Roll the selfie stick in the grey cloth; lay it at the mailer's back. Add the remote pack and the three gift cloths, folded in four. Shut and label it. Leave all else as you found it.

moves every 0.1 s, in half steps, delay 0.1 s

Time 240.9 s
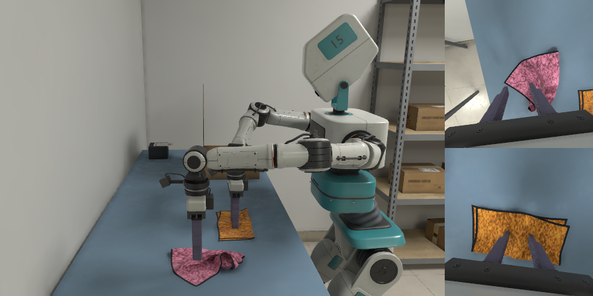C513 R511652584500600500495500600050e535561651 L482635499500600500496500600055e557563495

hold
R500506500500500500492
hold
R500506500500500500493
hold
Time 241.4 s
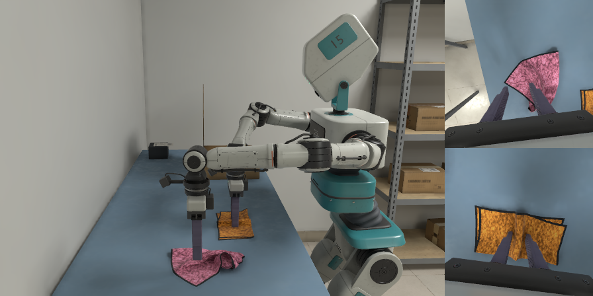C513 R511652584500600500495500600027e535561651 L482635499500600500496500600055e557563495

R501506502500500500493
hold
hold
R502506499500500500492
hold
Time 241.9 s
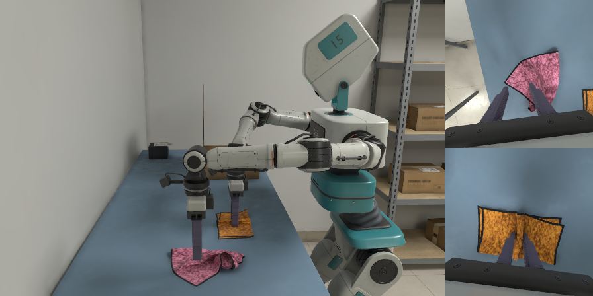C513 R511652584499600500496500600014e535561652 L482635499500600500496500600055e557563495

hold
R503506501501498497494
hold
R500506500500500500500
hold
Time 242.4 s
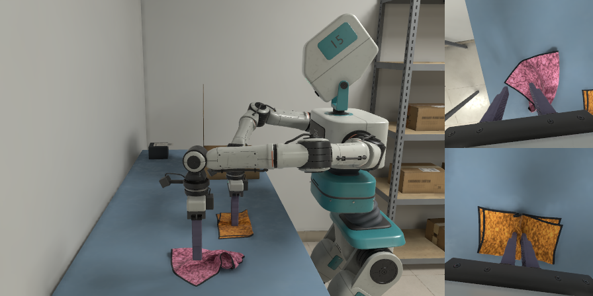C513 R511652584500600500495500600012e535561651 L482635499500600500496500600055e557563495

R501504502500500500495
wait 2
R503502501
R502500499
R500496500
R500494500
hold
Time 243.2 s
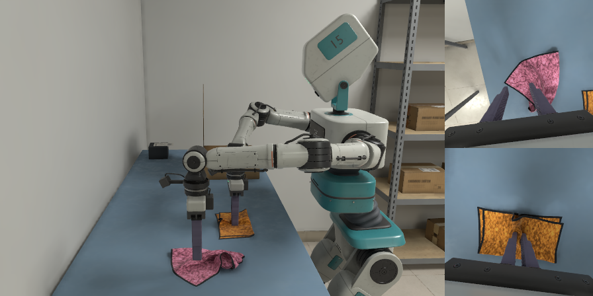C513 R511651584500600500495500600011e535561652 L482635499500600500496500600055e557563495

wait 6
R500498500
hold
R500498500
hold
hold
hold
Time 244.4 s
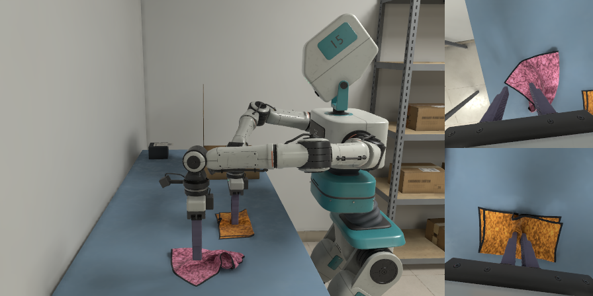C513 R511651584500600500495500600011e535561652 L482635499500600500496500600055e557563495

R500494500
R500486500
R500478500
R500472500
R500468500
R500470500
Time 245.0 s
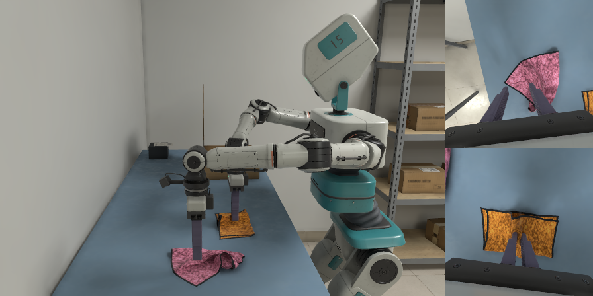C513 R511645584500600500495500600011e536557652 L482635499500600500496500600055e557563495

R500470500
R500470500
R500470500
R498470501
R500476500
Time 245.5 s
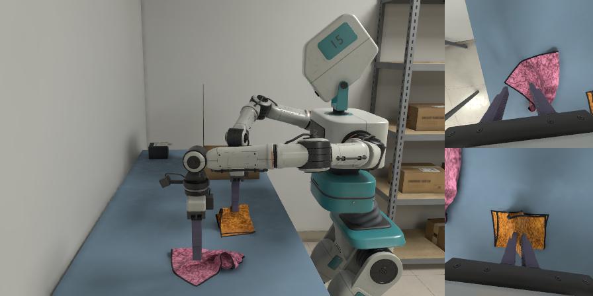C513 R511637584500600500495500600011e537553653 L482635499500600500496500600055e557563495

R502484499
R500492500
hold
R500500500
hold
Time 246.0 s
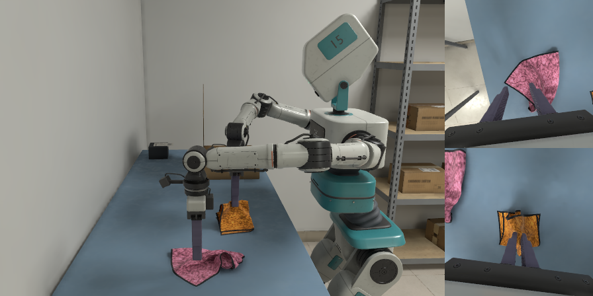C513 R511634584500600500495500600011e537552653 L482635499500600500496500600055e557563495

hold
R500490500
R501476502
R501464502
R501460504
R500458506
